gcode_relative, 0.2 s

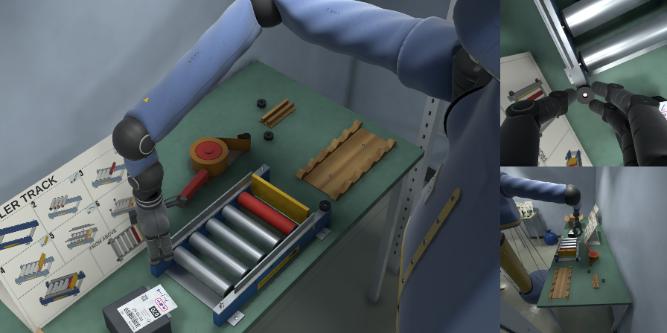R 720 -199 93, 0 0 -100, -55 84 0, 18, tips 0 -21 176, 15 20 177, -15 19 178. Base. Camera 296 779 1460, 14 -68 -72, -98 -20 1

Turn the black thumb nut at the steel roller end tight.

G91 G1 X-1.7 Y-0.8 Z0.1 A-0.4 B-0.2 C-21.2 S3.4
